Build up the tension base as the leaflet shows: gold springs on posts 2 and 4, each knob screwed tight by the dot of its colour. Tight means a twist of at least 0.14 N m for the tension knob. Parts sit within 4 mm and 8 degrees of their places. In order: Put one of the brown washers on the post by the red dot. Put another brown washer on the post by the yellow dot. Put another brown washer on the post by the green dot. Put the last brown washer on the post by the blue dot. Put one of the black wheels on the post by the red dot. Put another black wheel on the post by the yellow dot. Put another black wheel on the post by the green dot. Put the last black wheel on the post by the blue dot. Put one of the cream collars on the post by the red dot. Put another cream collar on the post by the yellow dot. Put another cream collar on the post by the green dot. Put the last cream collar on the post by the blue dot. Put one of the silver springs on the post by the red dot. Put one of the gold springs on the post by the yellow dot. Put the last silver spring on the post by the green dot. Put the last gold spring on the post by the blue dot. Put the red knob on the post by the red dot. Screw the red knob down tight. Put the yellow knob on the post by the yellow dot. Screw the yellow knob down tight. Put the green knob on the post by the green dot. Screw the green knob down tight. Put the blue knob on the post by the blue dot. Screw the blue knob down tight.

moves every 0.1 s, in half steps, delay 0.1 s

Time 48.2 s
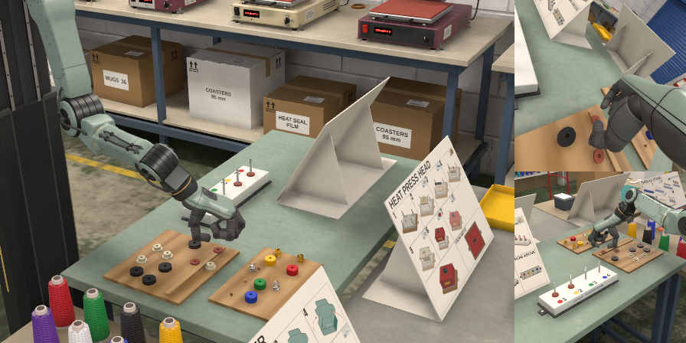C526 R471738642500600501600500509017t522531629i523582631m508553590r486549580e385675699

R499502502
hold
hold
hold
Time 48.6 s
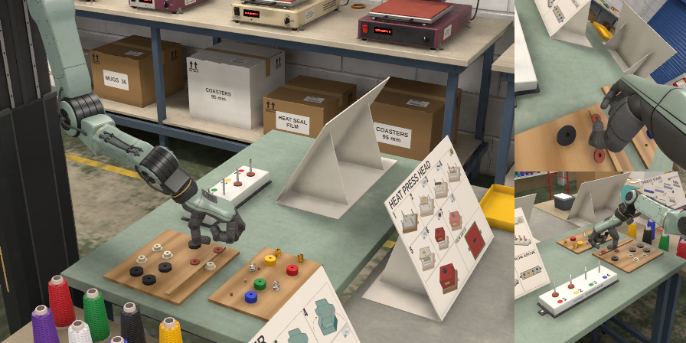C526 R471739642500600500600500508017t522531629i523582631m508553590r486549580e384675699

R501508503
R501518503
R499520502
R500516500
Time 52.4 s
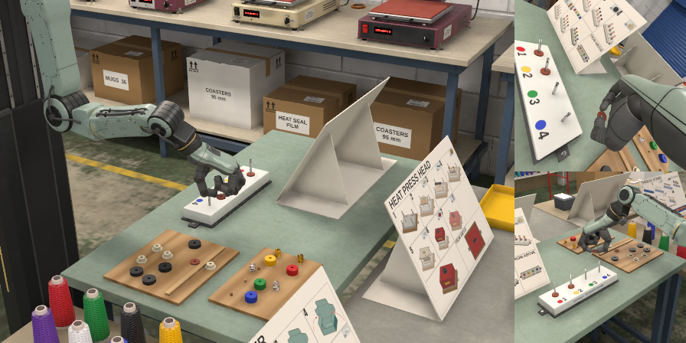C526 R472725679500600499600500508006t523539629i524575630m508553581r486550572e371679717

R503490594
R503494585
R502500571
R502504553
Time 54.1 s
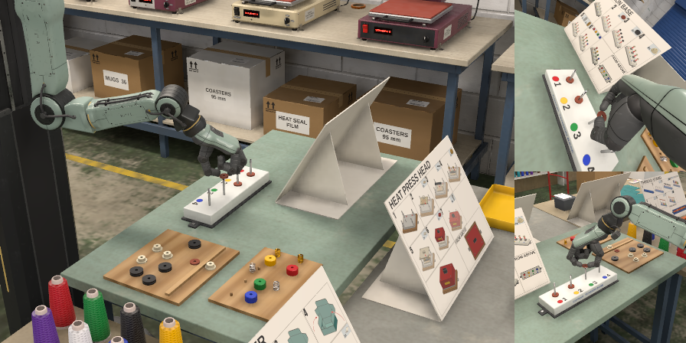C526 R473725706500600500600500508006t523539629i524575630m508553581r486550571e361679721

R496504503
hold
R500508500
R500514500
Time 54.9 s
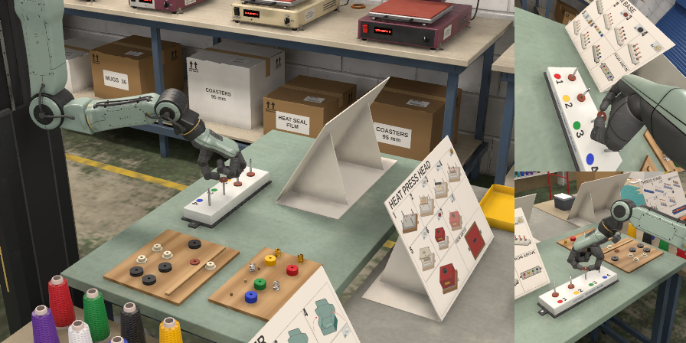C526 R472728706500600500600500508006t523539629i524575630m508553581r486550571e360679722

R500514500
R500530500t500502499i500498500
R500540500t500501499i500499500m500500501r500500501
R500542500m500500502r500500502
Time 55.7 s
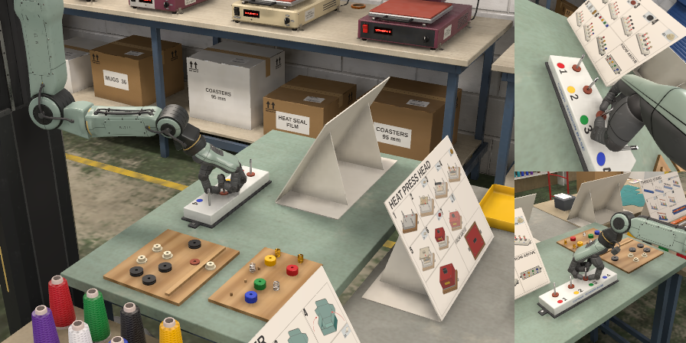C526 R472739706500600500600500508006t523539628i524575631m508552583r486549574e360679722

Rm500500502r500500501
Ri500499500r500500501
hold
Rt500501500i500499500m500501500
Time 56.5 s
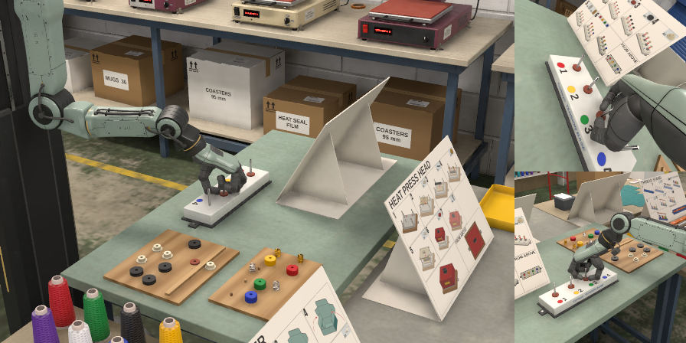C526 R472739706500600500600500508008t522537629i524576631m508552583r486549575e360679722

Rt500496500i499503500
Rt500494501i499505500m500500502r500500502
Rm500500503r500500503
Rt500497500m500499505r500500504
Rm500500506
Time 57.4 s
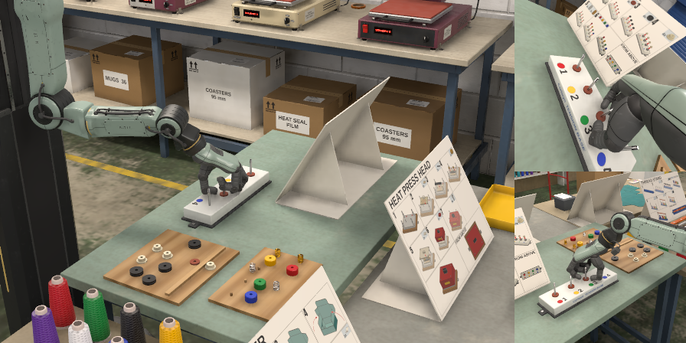C526 R472739706500600500600500508017t522531629i523582631m508553592r486549579e360679722

R499462502
R501446498500498500500m500500499
R498436486500494500500
R494434468499488502500m500499498
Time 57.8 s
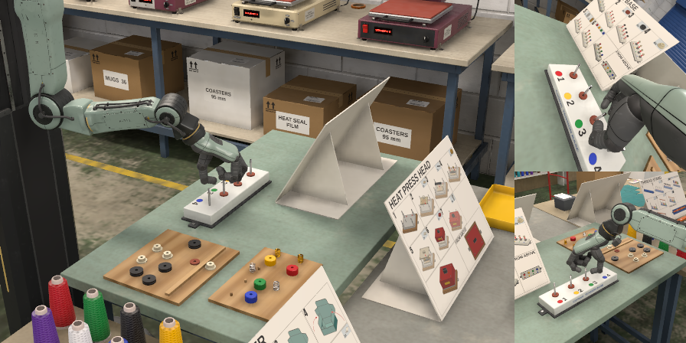C526 R472729706500600500600500510017t522531629i523582631m508553592r486549579e360679722

R488456440499480502500m500499498
R485480416500474500500m500499498
R483496403502470501500
R482504400499466502500
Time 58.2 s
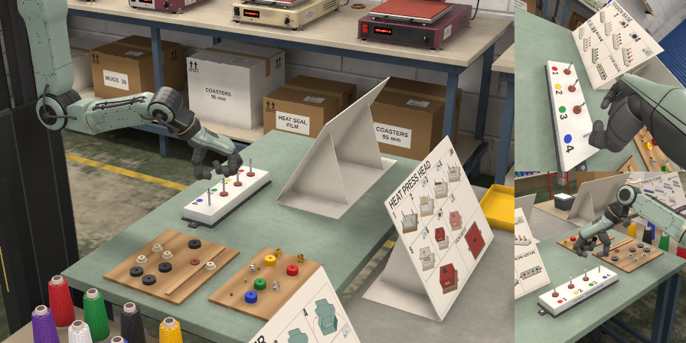C526 R469721692501600500597499526017t522531629i523582631m508552590r486549579e365679720

R481512398499466502500
R481516398499466502500
R481518398499468502500
R480522400499468502500
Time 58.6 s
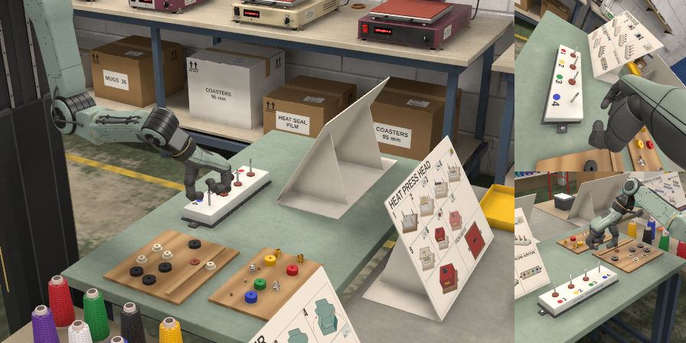C526 R465724670501600500587499550017t522531629i523582631m508552590r486549579e377678710

R481526402499468502500
R483528403499468502500
R483530410499470502500
R485532420497474501500
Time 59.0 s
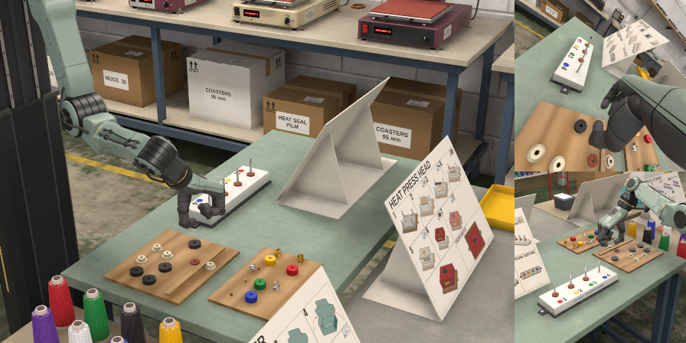C526 R460730648500600501572499570017t522531629i523582631m508552590r486549579e388673693

R488534433497478501500
R488534444497482501500
R491532461497486501500
R496528478
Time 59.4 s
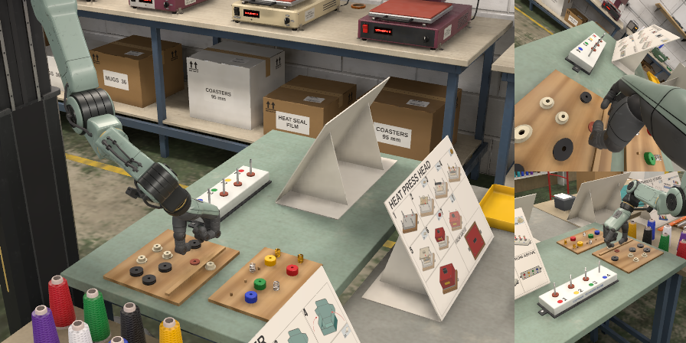C526 R457738634500600501559499581017t522531629i523582631m508552590r486549579e395665677

R499520488499498502500
R499510497
R500504500498500499500
hold
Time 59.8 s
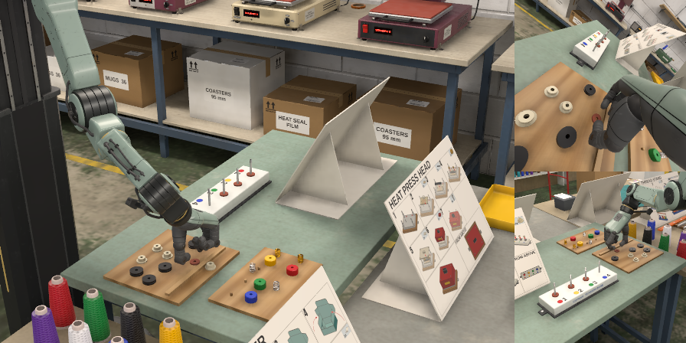C526 R457742632499600500557500582017t522531629i523582631m508552590r486549579e398662672

hold
hold
R500508500
R497516501
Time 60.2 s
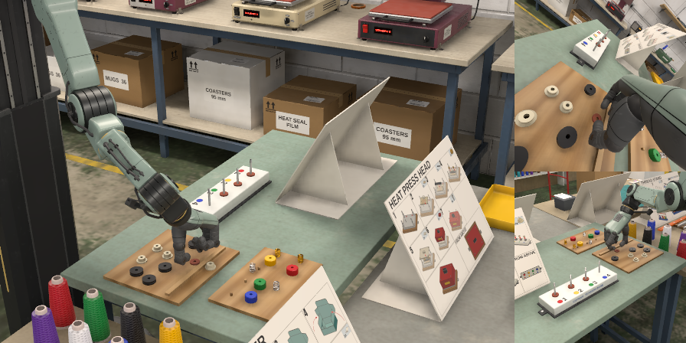C526 R457742632500600500558500582017t522531629i523582631m508552590r486549579e397662673

R497518501
R500516500
R500512500
R500508500
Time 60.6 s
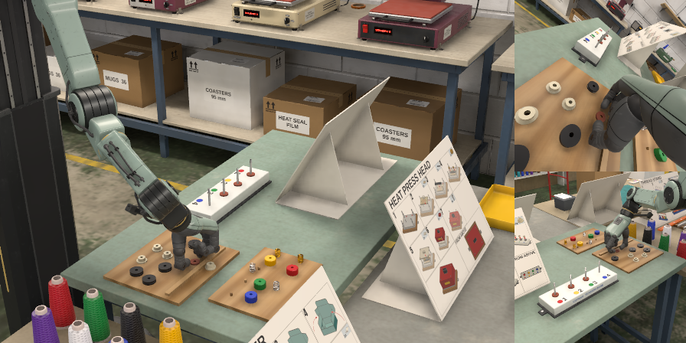C526 R457746632500600500558500582017t522531629i523582631m508552590r486549579e398661672

hold
hold
Rt500502500i500499501
Rt500505500i501496501
hold
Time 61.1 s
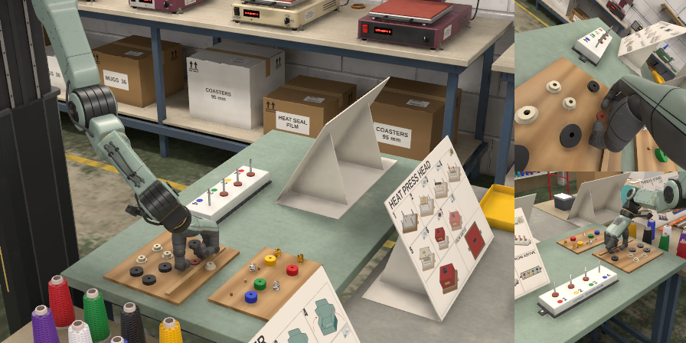C526 R457746632500600500557500582016t522531629i523581630m508552590r486549579e398661671

Ri501495500
Rt500502500i500495500
Ri500495500
Rt500502500i500495500
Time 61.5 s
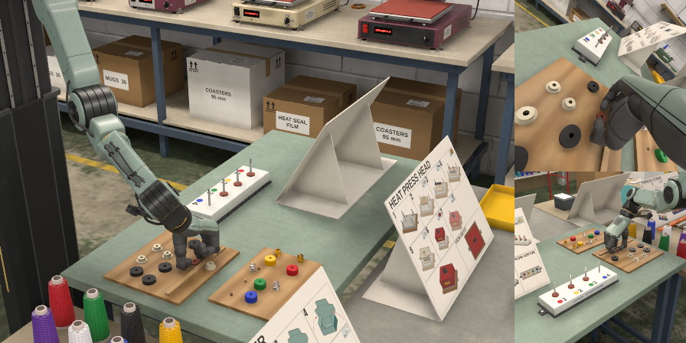C526 R457746632500600500558500582009t522536629i524577630m508552590r486549579e398661671

Rt500502500i501495500
Rt500502500i501495501
Rt500499499i500499500
Rt500501498i500498498m500500497r500500497
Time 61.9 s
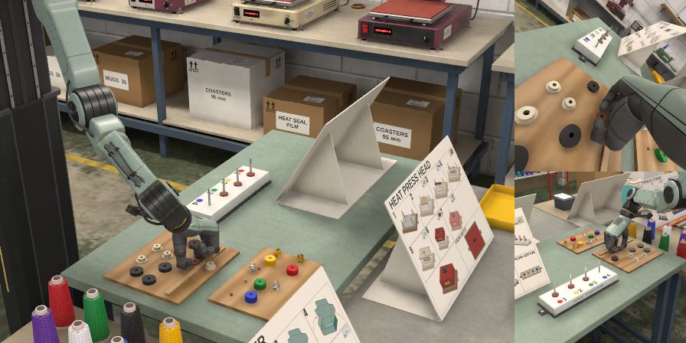C526 R457746632500600500558500582006t522537629i524574631m508552590r486549579e398661671

R498502499m500499496
R498498499t500503499i500497499m500500496r500500496
R500490500m500500496r500500497
R501478503m500500496r500500497
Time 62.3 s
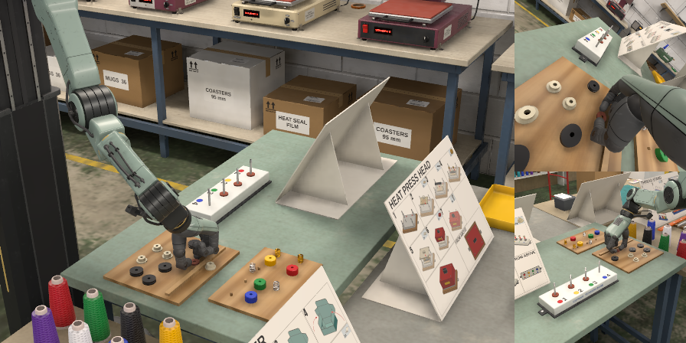C526 R457746632500600500558500582006t522537628i524573630m508552586r486549576e398661672

R502466514500502500500m500500496r500501497
R503458529500506500500t501503499m500501497r500501497
R504458549500512500500
R506464566500516500500
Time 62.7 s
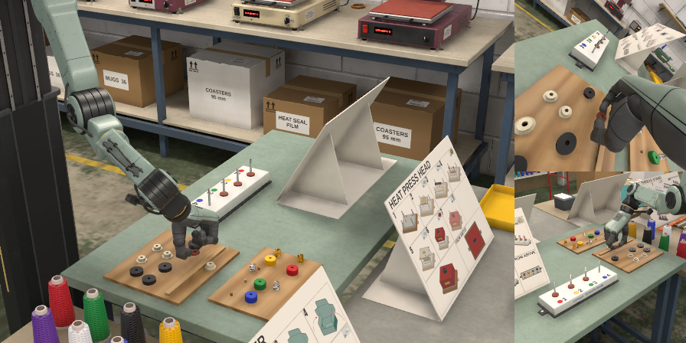C526 R457739635500600500559500580007t522537629i524573630m508552581r486550572e395665677

R508470581502520501500
R510472589502524501500
R512474599502524501500
R511478605501526498500
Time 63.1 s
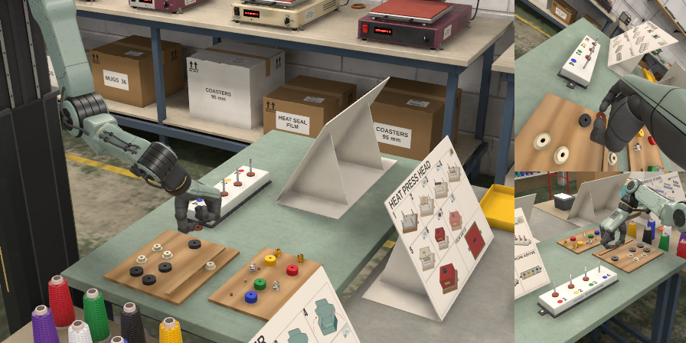C526 R459732652500600499571501571007t523537629i524573630m508553580r486550571e387673693

R512482608501528498500
R511484605503526499500
R511484596503524499500
R510488582501520498500
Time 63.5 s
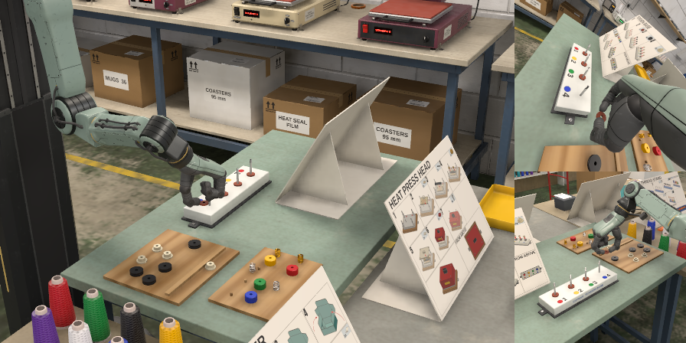C526 R462727675499600499583501555007t523537629i524573630m508553580r486550571e376678711

R507492565501516498500
R505496547503512499500
R502498530503508499500
R500502513
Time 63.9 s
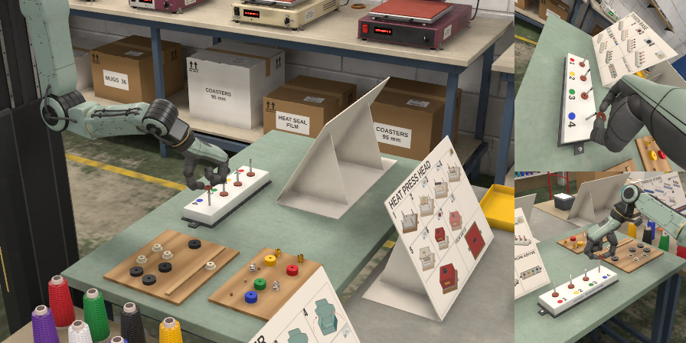C526 R463725689499600500590501544007t523537629i524573630m508553580r486550571e368679719

hold
R500502500
hold
hold
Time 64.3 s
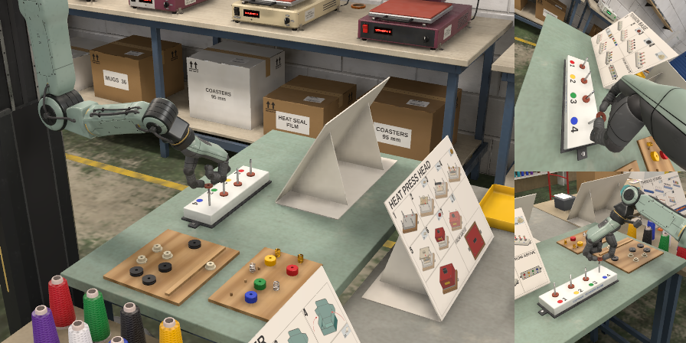C526 R463725691500600500591500542007t523537629i524573630m508553580r486550571e367679720

hold
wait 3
R502504501
R501508503
R499512502
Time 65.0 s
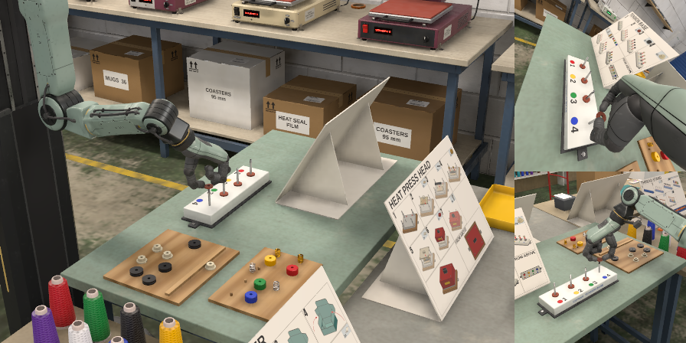C526 R463726691500600500591500542007t523537629i524573630m508553580r486550571e367679720

R500516500
R500512500
hold
hold
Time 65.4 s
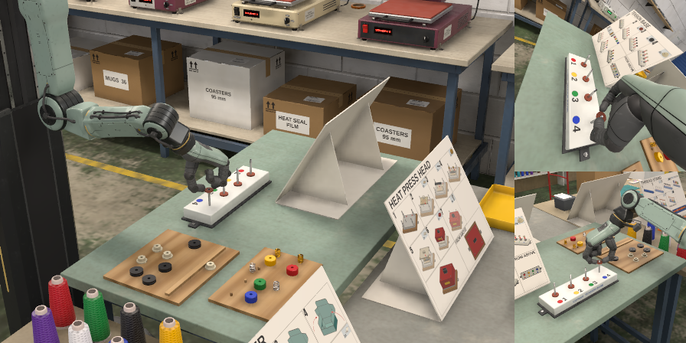C526 R463728692500600500591500542007t523537629i524573630m508553580r486550571e366679720

hold
R500514500t500502499
R500528500i500498499m500500501r500500501
R500540500
R498544499t500501500i500499500m500500502r500500502
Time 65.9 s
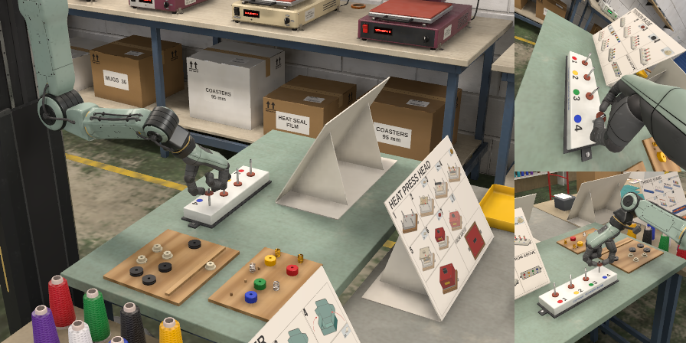C526 R463731692500600500591500542007t522537629i524573630m508553581r486550571e366679720

R498534499m500500502
R499522502m500500503r500499502
R499510502r500499502
R499502502498500499500t500502499m500500502
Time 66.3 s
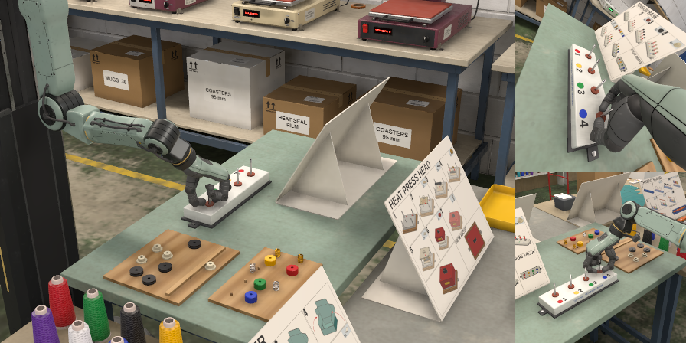C526 R463739691500600501591500542007t522537629i524573631m508553583r486550574e366679720

Rr500500501
Rm500500502r500500501
Rt500501500m500500501
Rt500501500i500499500
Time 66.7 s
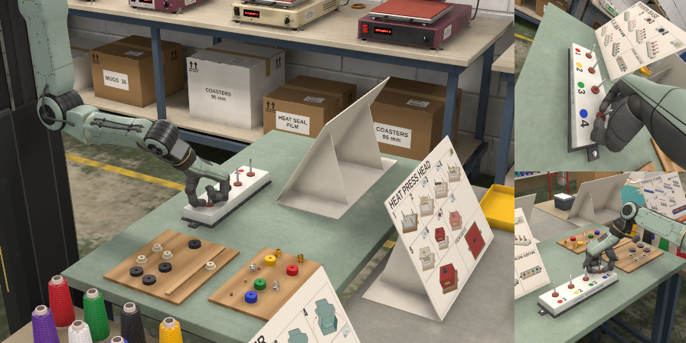C526 R463739691500600500591500542007t522537629i524573631m508553584r486549575e366679720

Rt500499500i500501500m500500499r500500499
hold
Rt500498500i500502500
Rt500498500
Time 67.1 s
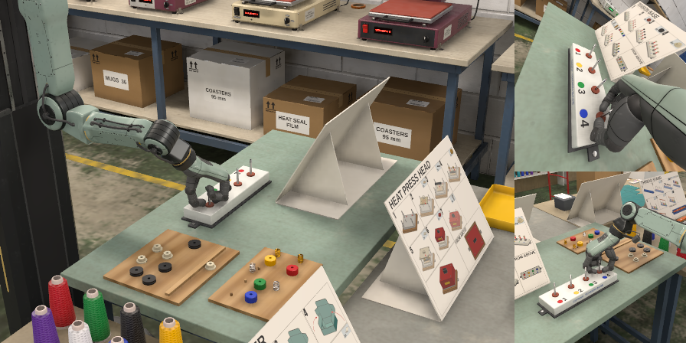C526 R463739691500600500591500542007t522537629i524574631m508553584r486549575e366679720

Rt500496500i499503500
Rt500494500i499508500m500500502r500500502
Rt500491500i499510500m500500503r500500503
Ri499510500m500499505r500500504
Rm500500505
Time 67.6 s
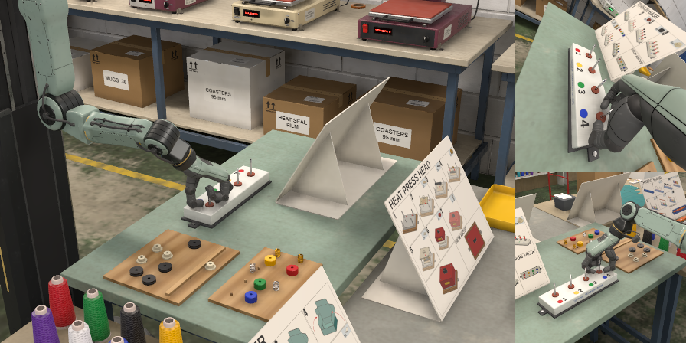C526 R463739691500600500591500542019t522529629i523582631m508552585r486549577e366679720

Rm500501505
Rm500501504
R500500500m500501503r500500501
R500498500
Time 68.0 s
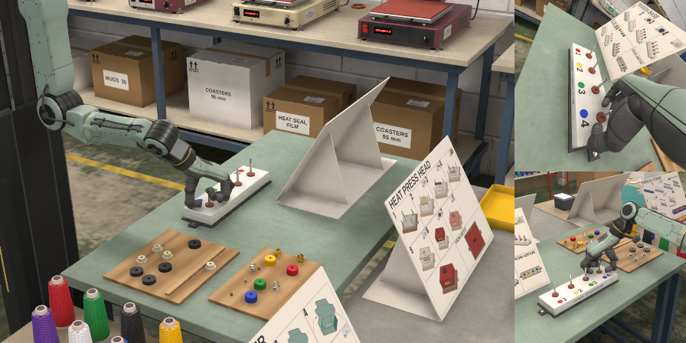C526 R463739691500600500591500542025t522526629i522587630m508553591r486549579e366679720

R500490500
R500478500i500499500
R500462500m500500499
R499448497m500499498
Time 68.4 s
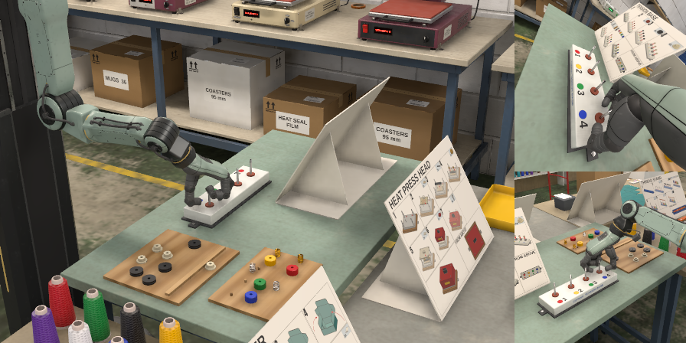C526 R463737691500600500591500542026t522526629i522587631m508553592r486549580e366679720

R498438483500506500500m500499498
R494440463500512500500m500499498
R487468435502520501500m500500499
R482502409502526501500
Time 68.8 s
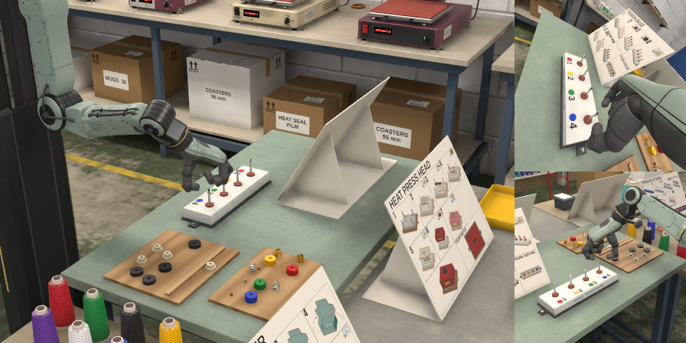C526 R462724688500600500592500538025t522526629i522587630m508552590r486549580e366679720

R482524400499528502500
R483534403499530502500
R483542410499528502500
R483544419497524501500
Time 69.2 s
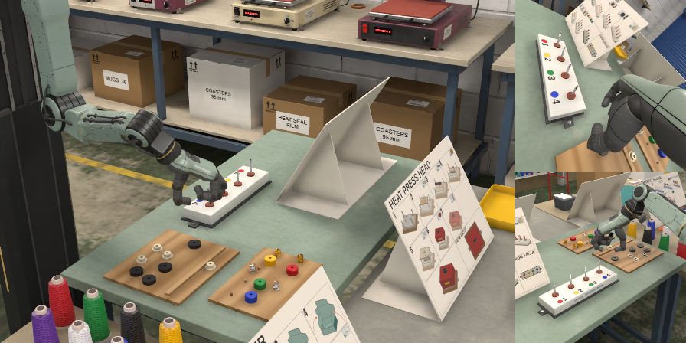C526 R458728667500600501598500518025t522526629i522587630m508552590r486549580e369679717

R487544435497520501500
R490544450498516499500
R494538468498510499500
R498530483497506501500
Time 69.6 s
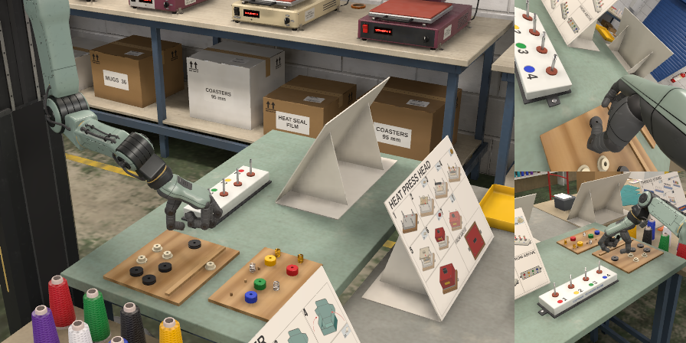C526 R455737652500600501600500503025t522526629i522587630m508552590r486549580e372679713

R498518495
R500508500
hold
R500502500
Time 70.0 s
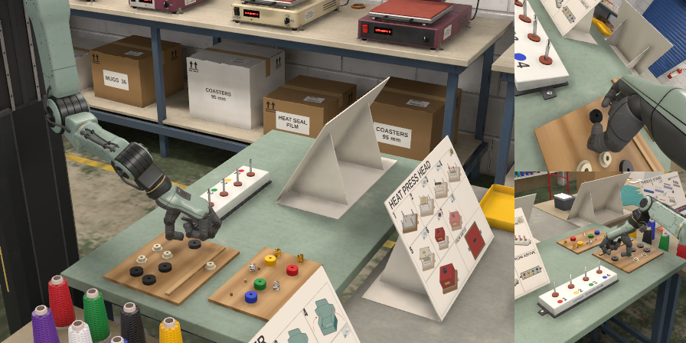C526 R455741650500600501600500500025t522526629i522587630m508552590r486549580e372679712

hold
hold
hold
R503508504
R504516505
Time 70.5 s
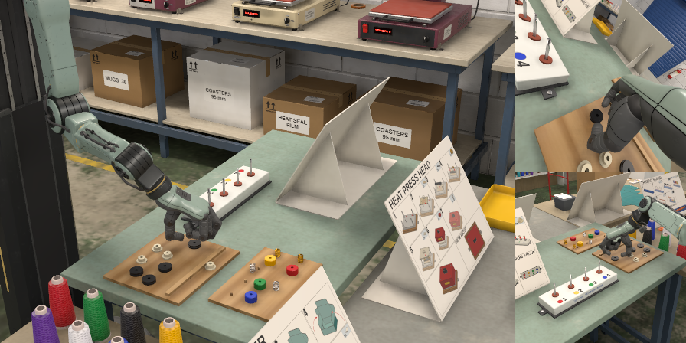C526 R455742650500600500600500500025t522526629i522587630m508552590r486549580e372679712

R503518504
R502516501
R502514501
hold
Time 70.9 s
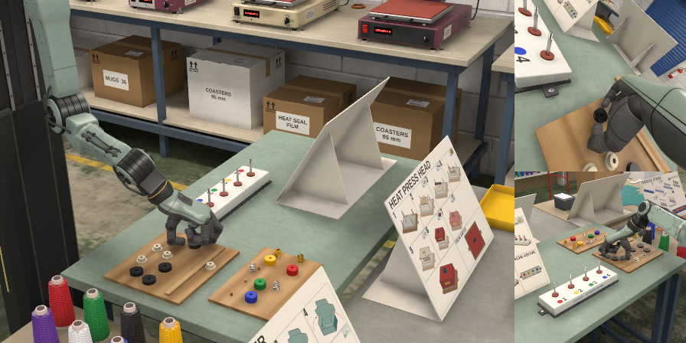C526 R455746651499600500600501500025t522526629i522586630m508552590r486549580e372679712

R500504500i500501500
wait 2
Ri499502501
Rt500502500i500500501
Rt500505500i500496501
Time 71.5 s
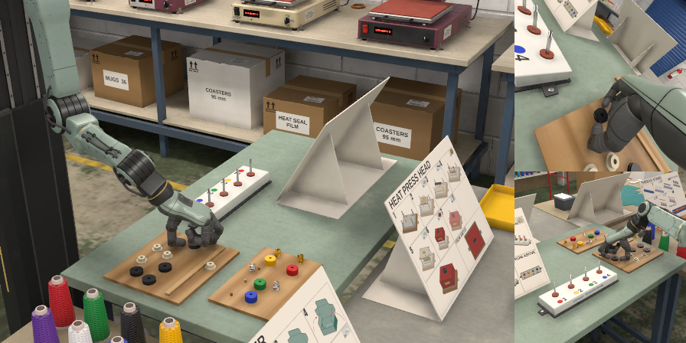C526 R456746651500600500600500500024t522526629i523586629m508552590r486549580e372679712

hold
Rt500504500i500496501
Ri501495500
Rt500502500
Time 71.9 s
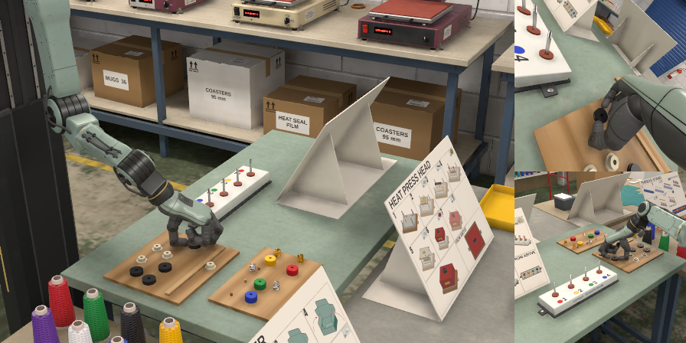C526 R456746651500600500600500500019t522530629i523584630m508552590r486549580e372679712

Rt500502500i501495500
Rt500502500i500500501
Rt500499500i500499500
Rt500501499i500497499m500500497r500500497
Rt500503498i500495498m500499496r500500496
R497502501
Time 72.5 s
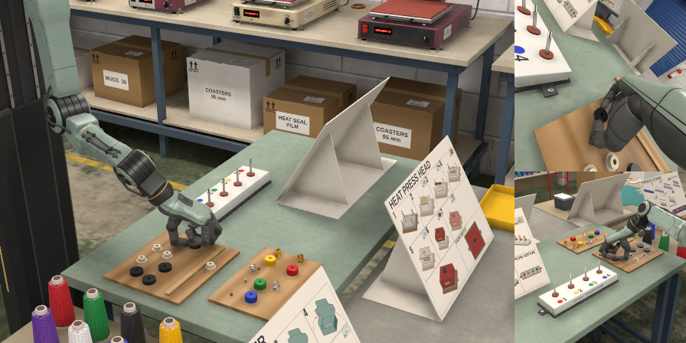C526 R456746651500600500600500500016t522532629i523580630m508553589r486549579e372679712

R497498501t501504499i501495499m500500496r500500497
R499488502t500504499m500500496r500500497
R502478501t500503500i500497500m500500496r500500497
R505464507t500501500i500499500m500500496r500501497
